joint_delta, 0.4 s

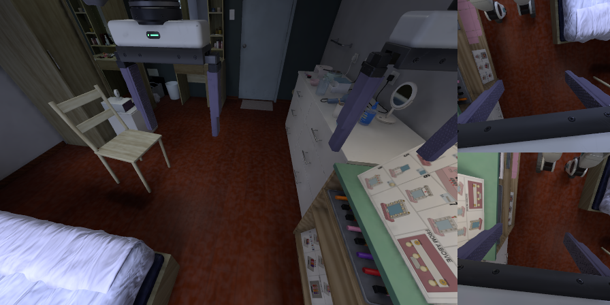R joints 143 41 -113 100 -50 98 -126, 395 -200 388, 0 0 -100, 0 100 0, 128. L joints 134 34 -105 95 127 -98 59, 416 154 379, -1 0 -100, 0 100 0, 128. Torso joints 398. Base. Head 10 42. Camera 156 14 554, 73 12 -67, 17 -99 0

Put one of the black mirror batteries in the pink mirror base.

R501501500501499499500500 L501500500501500501501500 B509500469 E500500
